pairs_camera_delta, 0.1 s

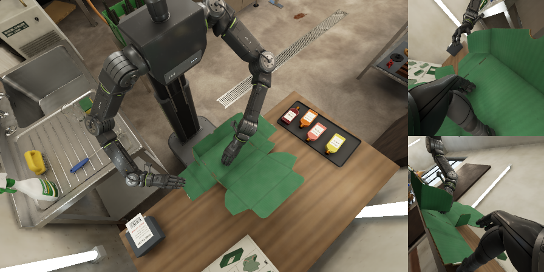R -123 218 909, 79 34 52, 61 -27 -75, 81, tips 13 -10 103, 18 88 105, 4 90 105, -11 90 102, -23 88 85. L 132 98 975, 12 46 88, 72 -65 25, 81, tips 13 8 103, 18 -89 104, 3 -89 105, -11 -90 102, -24 -88 86. Base. Camera 945, -10 -42 -90

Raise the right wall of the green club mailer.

R: position x=+21 y=-5 z=+15 rotation rx=+0.4 ry=-0.6 rz=-0.4 thumb thumb_x=+0 thumb_y=+1 thumb_z=+0 index index_x=+0 index_y=+1 index_z=-1 middle middle_x=+0 middle_y=+0 middle_z=+0 little little_x=-1 little_y=+0 little_z=+0 | L: position x=+1 y=+4 z=+12 rotation rx=+2.2 ry=+1.1 rz=-0.8 thumb thumb_x=+0 thumb_y=-2 thumb_z=+1 index index_x=+0 index_y=+0 index_z=+0 middle middle_x=-2 middle_y=-5 middle_z=+1 | base forward=+0 left=+0 turn_left=+0.0
